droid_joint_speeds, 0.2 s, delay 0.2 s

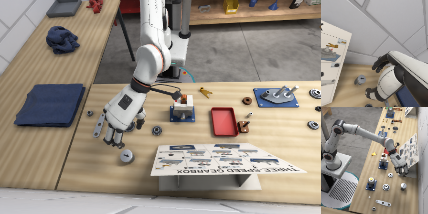R joints -12 20 91 140 -50 -93, 771 32 194, 17 -15 -97, 84 -49 22, 73, tips 21 19 177, 33 114 178, 9 114 178, -14 57 94, -30 56 85. Torso joints 405. Camera 921 226 721, -46 -16 -87, -19 98 -8

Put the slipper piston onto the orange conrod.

[0.03, 0.65, -0.88, 0.46, -0.57, -0.78, 0.46, 0.000, 0.000, 0.000, 0.000, 0.000, 0.000, 0.000, 0.000, 0.000, 0.000, 0.000, 0.000, 0.000, 0.000, 0.000, 0.000]
